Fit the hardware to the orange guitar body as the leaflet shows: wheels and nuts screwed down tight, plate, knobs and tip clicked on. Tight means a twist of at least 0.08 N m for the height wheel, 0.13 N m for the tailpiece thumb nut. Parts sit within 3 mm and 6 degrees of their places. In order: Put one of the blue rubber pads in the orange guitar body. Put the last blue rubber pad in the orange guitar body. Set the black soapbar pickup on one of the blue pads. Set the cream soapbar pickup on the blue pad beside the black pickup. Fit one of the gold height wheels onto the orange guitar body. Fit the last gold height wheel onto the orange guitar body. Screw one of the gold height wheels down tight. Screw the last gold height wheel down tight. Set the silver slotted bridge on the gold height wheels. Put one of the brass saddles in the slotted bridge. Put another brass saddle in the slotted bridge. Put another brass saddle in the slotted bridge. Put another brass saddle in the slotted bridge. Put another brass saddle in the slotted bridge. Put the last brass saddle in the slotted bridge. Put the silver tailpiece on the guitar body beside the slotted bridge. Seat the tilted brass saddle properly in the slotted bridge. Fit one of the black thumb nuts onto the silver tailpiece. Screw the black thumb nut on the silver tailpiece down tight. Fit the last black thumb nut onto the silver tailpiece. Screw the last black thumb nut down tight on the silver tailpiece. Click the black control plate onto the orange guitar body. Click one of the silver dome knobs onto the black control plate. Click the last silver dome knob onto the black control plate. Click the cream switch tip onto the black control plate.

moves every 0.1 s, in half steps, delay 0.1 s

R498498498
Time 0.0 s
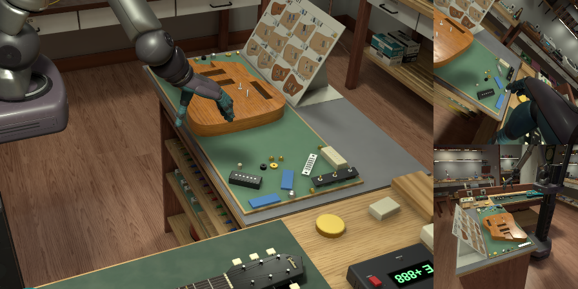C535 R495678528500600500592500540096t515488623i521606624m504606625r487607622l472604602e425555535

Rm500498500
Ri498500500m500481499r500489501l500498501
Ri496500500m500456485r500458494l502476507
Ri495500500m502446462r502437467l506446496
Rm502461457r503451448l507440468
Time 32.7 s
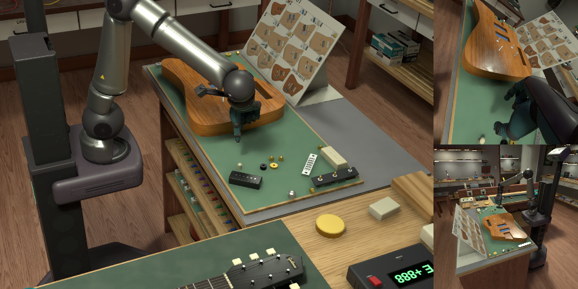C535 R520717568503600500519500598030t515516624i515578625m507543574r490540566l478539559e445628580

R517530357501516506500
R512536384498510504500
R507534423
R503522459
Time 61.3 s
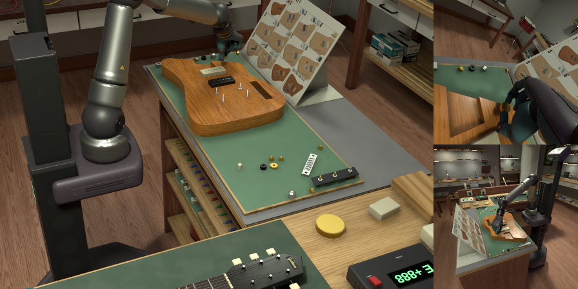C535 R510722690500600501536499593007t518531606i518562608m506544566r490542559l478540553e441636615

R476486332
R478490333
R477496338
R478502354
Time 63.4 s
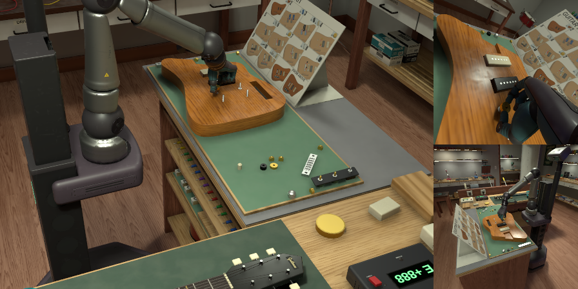C535 R504725642499600500536500593007t518531606i518562608m506544566r490542559l478540553e430626584

R500506498
R500512498
R500516496
R500516496
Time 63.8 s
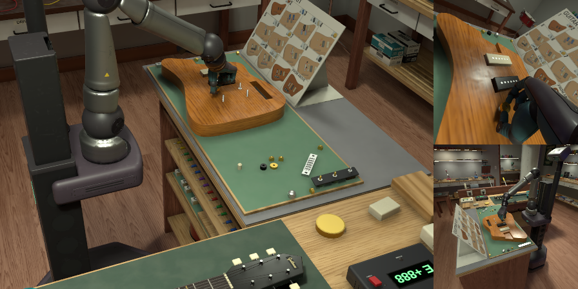C535 R504726642499600500536500593007t518531606i518562608m506544566r490542559l478540553e430626585

hold
R498506498500504498500
R498500498500522498500
R498500496500542500500
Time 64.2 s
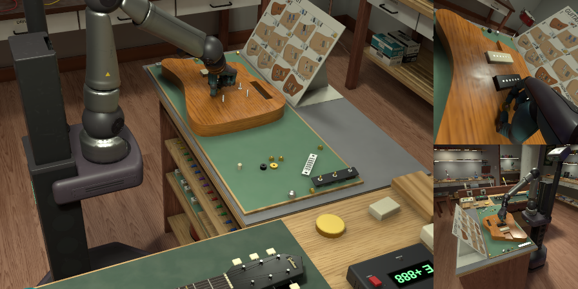C535 R504728642500600500538500593007t518531606i518562608m506544566r490542559l478540553e431626586

R497500494500558500500
R497500494500562500500
R498498496500550498500
R498498496502534498500
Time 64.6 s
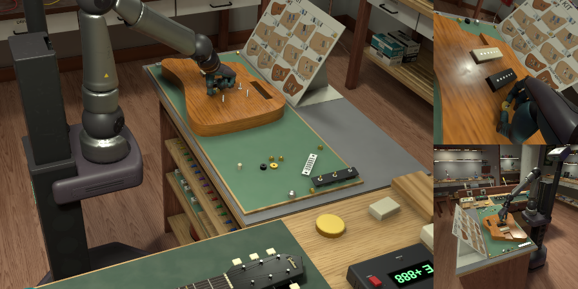C535 R504728641499600499565501576007t518532606i518563608m506544566r490542559l478540553e427626582

R498498498502520500500
R498500498500516500500e491500507
R498500498500514500500
R498498498500516500500e482502518
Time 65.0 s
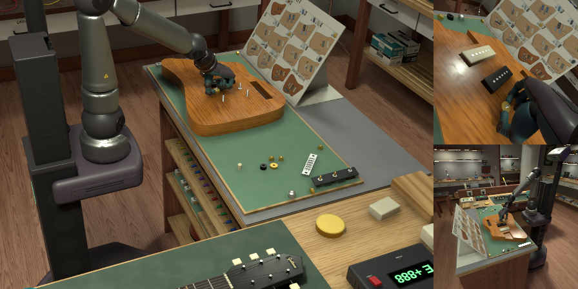C535 R504728641500600500574500567006t518532606i518563608m506544566r490542559l478540553e426626580

R498500496500516500500
R498500498500516500500
R498498498500516498500
R498498498500516498500
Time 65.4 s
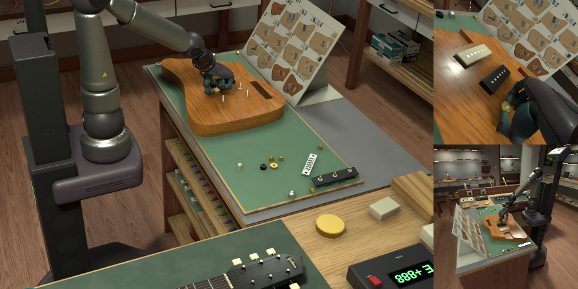C535 R504728641499600500580500560006t518532606i518563608m506544566r490542559l478540553e423626583

R498498498500516498500e468506538
R500498496500516500500
R500498496500516500500
R500498496500514500500
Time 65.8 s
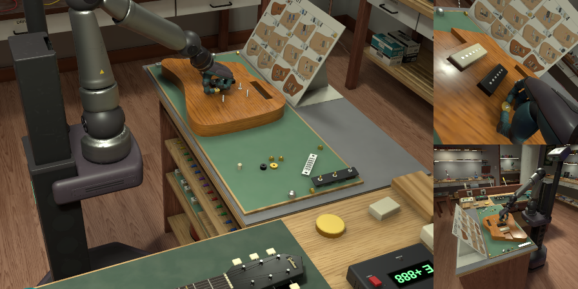C535 R504728641500600500585500552006t518532606i518563608m506544566r490542559l478540553e418627588

R498498498500514500500
R498498498500514500500
R498498498500516500500
R500498496500516500500
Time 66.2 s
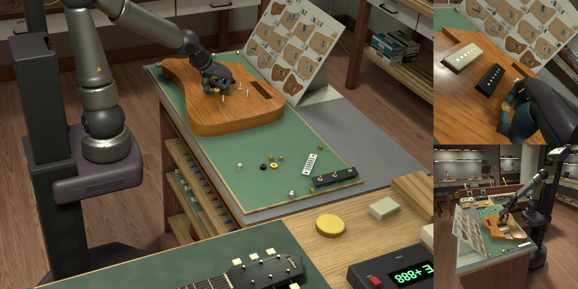C535 R504728641500600500589500545006t518532606i518563608m506544566r490542559l478540553e414628594

R500498496500522500500
R500498496500528500500
R498498498502532498500e425564612
R498498498502532498500e424582620
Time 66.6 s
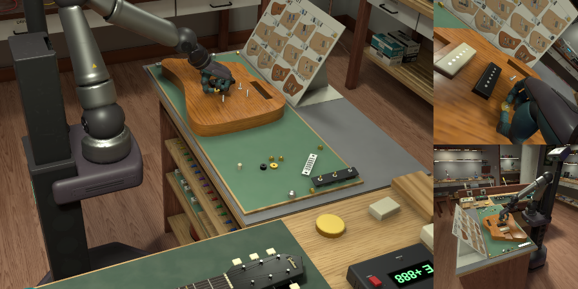C535 R504728641500600499595501532006t518531606i518563608m506544566r490542559l478540553e406633605

R498498498502532500500e428600625
R498498496500532500500e435622633
R498498496500534500500e444652640
R498498498500534500500e457684644
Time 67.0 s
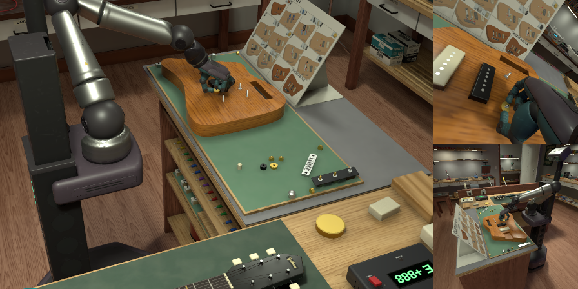C535 R503728641500600500599500513006t518531606i518563608m506544566r490542559l478540553e393648626

R500496498500528500500e479692629
R500496498500522500500e501684607
R502496496502518500500e523686590
R501494494504520500500e556712582
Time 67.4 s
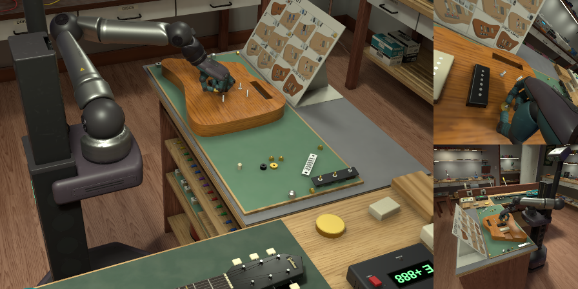C535 R503728641500600500600500497006t518531606i518562608m506544566r490542559l478540553e388679648

R500498498502516500500
R498502502500510500500
Re587674524
R498504502498502502500e593668519
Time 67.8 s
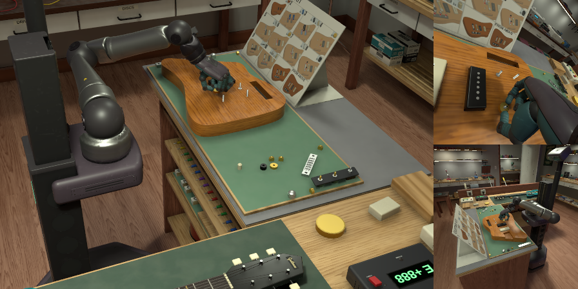C535 R503727641501600501599499488006t517531606i518562607m506544566r490542559l478540553e395707659

R498506502e571618508
R498506500500500502500e526538499
hold
hold
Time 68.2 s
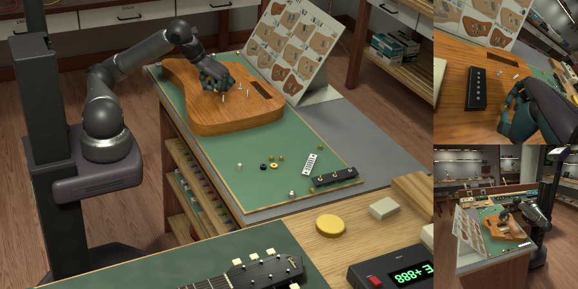C535 R503728641501600500599499487006t517532605i518563607m506544566r490542559l478540553e407728661

Rt500500501
hold
hold
hold
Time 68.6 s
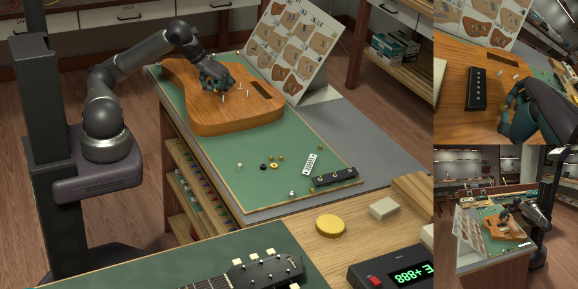C535 R503728641501600500599499487006t517532606i518563607m506544566r490542559l478540553e407728661

hold
Ri500497499
Ri500499500
Rt500498500i500502500
Rt500496500i500504500
R500502498t499493500i499506500m500500501r500500501l500500501
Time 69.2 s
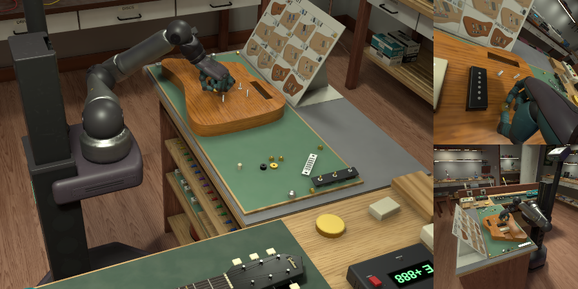C535 R503728641500600500599500488008t517531606i518564607m506544566r490542559l478540553e407728661

Rt500495500i499505500m500500504r500499503l500499503
Ri499502501m500500506r500499505l500499504
Rt501499501m500500505r500499505l501499504
R500490498m500500503r500500502
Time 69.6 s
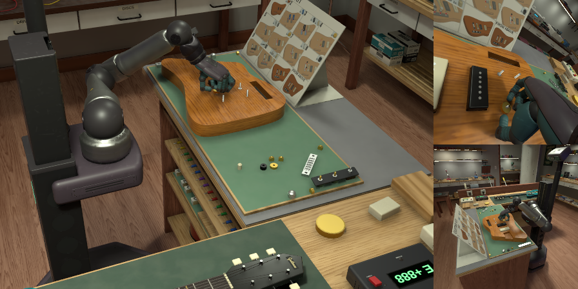C535 R503728641500600500599500487016t516525606i517569608m506543571r490540563l478539557e407728661

R500470498m500500502r500500502l501500502
R500442498l500500501
R500408496
R500382496
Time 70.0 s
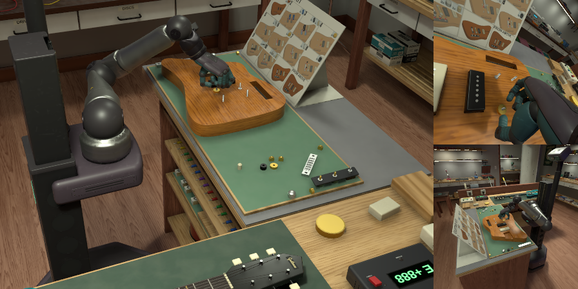C535 R503723641500600500599500487017t517524607i517569608m506543574r490540566l479539559e407725662

R500362496
R500356498e512372497
R500362496e511378491
R500384496e498390484
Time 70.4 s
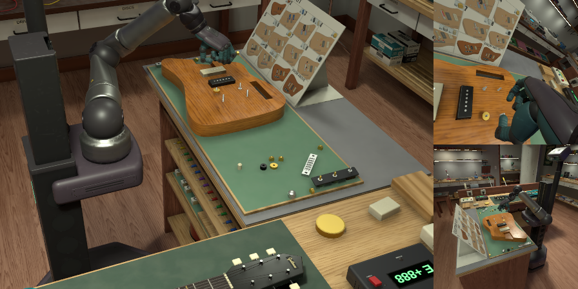C535 R504700641500600500599500487017t517524607i517569608m506543574r490540566l479539559e412708663

R500428496
hold
hold
hold
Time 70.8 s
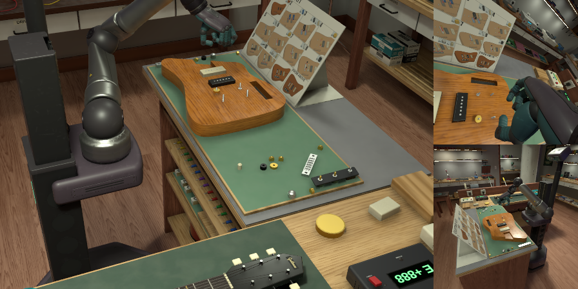C535 R504688641500600500599500487017t517524607i517569608m506543574r490540566l479539559e412694661

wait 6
R503502494
R513502488502500502500
R527506477502498502500
R542508467504496502500e526470495
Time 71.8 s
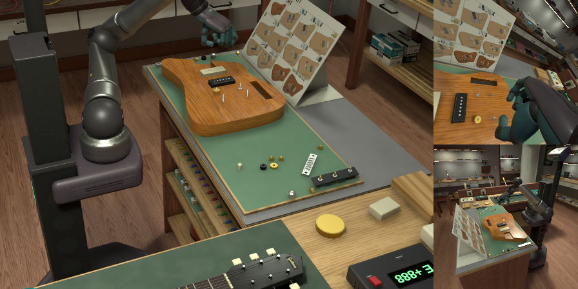C535 R505689641500600501599500488017t517524607i517569608m506543574r490540566l479539559e412694661

R555512455506496501500e533460492
R566514444510494501500e543450489
R576518430512494499500e555446485
R585522417512494497500e564438478
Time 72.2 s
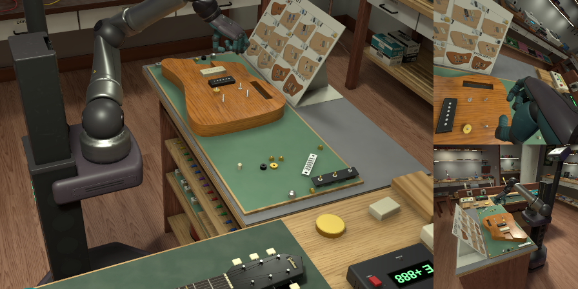C535 R514691633499600504600502491017t517524607i517569608m506543574r490540566l479539559e418687660

R592528406513496494500e569432472
R592532396515496490500e574424461
R593536384517498488500e577418451
R588538375516500484500e577414438
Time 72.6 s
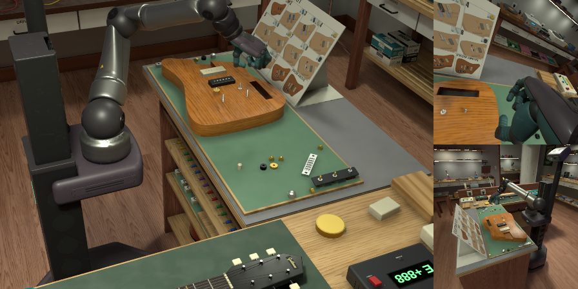C535 R530696619501599513600500494017t517524607i517569608m506543574r490540566l479539559e430676656

R583542367516504482500e576410427
R576544360516508478500e570408415
R565542355515512476500e563406402
R555540352513516472500e553408389
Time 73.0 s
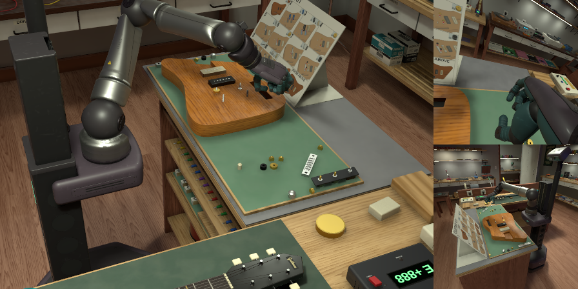C535 R545703597511597522599491491017t517524607i517569608m506543574r490540566l479539559e443660644

R541538354511520473500e540410378
R529534356507526473500e525414370
R515528359505528475500e508418364
R502518365501530476500e489424360
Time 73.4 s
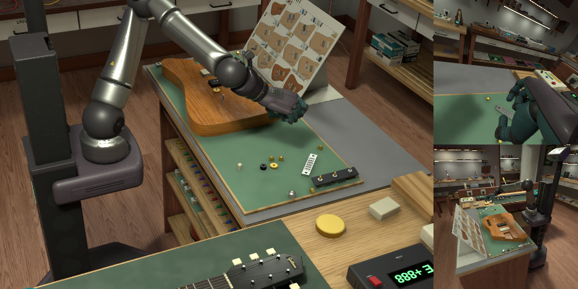C535 R554709573528592527595477479017t517524607i517569608m506543574r490540566l479539559e452645624

R493504374495526478500e471430360
R489482389485518480500e452438365
R490450400473508477500e432448371
R493416410461500474500e416458383
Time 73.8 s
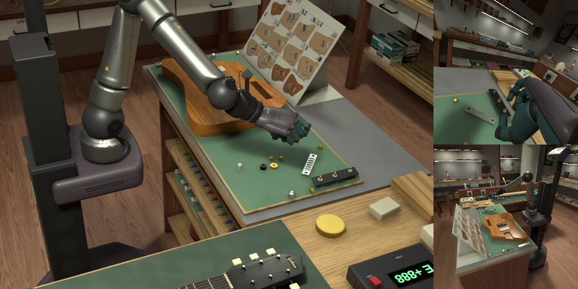C535 R554709552543588519588464468017t517524607i517569608m506543574r490540566l479539559e449633600

R494392416451498476500e408470400
R493394424451506482500e412480424
R495428440459520497500e436490451
R495478462475530511500e467496476
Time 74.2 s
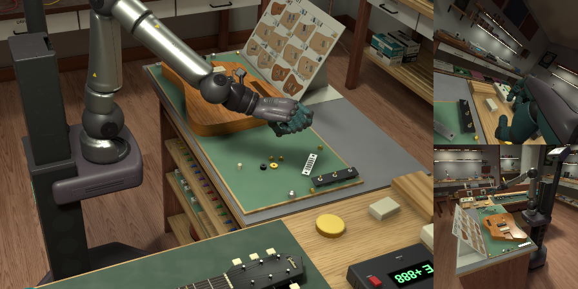C535 R554693538555584496581446479017t517524607i517569608m506543574r490540566l479539559e435627582

R494524487491536525500e495500491
R488552503500536532500e510500497
R484560518506534536500e516502498
R479556531510532535500e516502500
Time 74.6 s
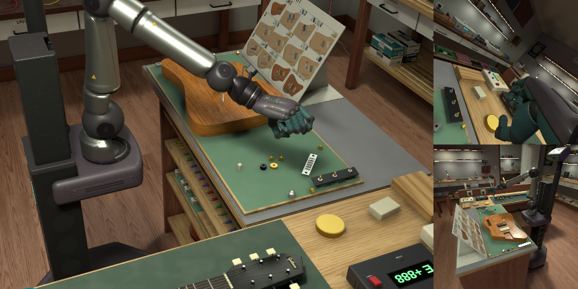C535 R552696534540589480583455466017t517524607i517569608m506543574r490540566l479539559e432626579

R479548545516528532500e516502498
R480540555520524530500e514500498
R483530560521520526500e514502496
R485524564521516524500e512502497
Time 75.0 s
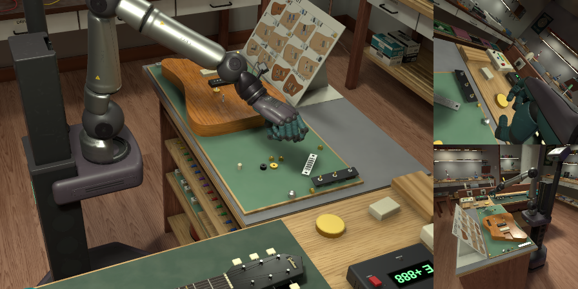C535 R548704542520597484582474449017t517524607i517569608m506543574r490540566l479539559e434626579

R486516566521514522500e510502497
R485512562518512520500e510500497
R484510554516508516500e508500497
R487508544514506514500e506500497
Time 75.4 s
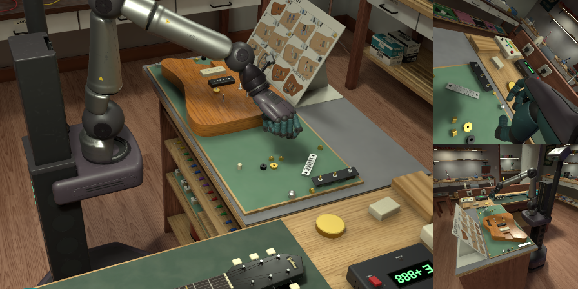C535 R545708553507600494580491440017t517524607i517569608m506543574r490540566l479539559e436627578

R488506534511504511500
R493502523507502507500
hold
R498500504502500502500
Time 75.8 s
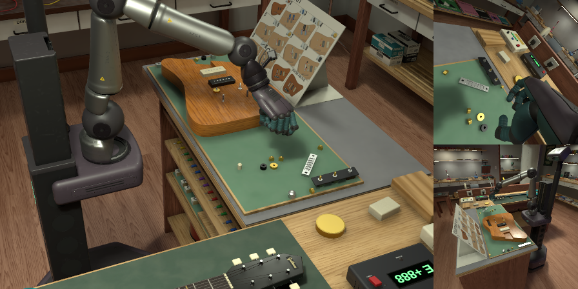C535 R543709559500600499579499438017t517524607i517569608m506543574r490540566l479539559e436627578

hold
hold
hold
R498522498i500501500
R498550500
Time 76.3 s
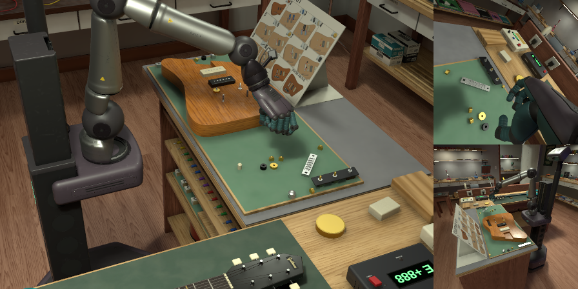C535 R543709560500600500579500438017t517524607i517569608m506543574r490540566l479539559e437627578

R498584500
R498602500
R496602500
R496586500
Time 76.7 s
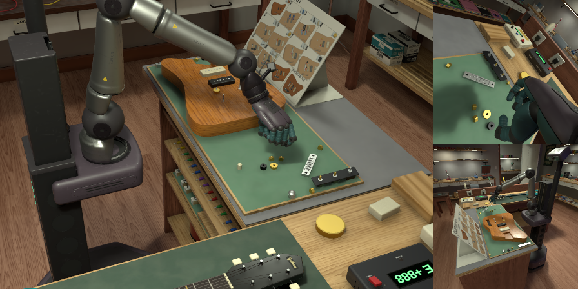C535 R543720560500600500579500438017t517524607i517570608m506543574r490540566l479539559e442627579

R496554500
hold
R498506498
hold
